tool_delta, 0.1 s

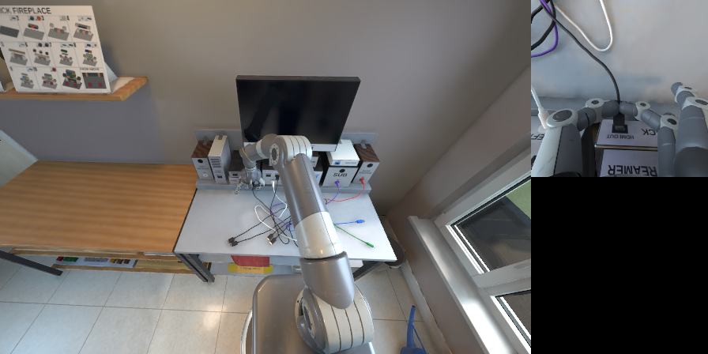R -80 846 685, 0 100 3, -100 0 3, 0, tips 0 -12 158, 30 94 176, 0 9 161, -30 95 177. Base. Camera 920, 0 74 68, 100 0 0

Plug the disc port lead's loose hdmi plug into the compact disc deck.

R495501502500500500500t500511493i500500500m500482488r500500499 B500500500
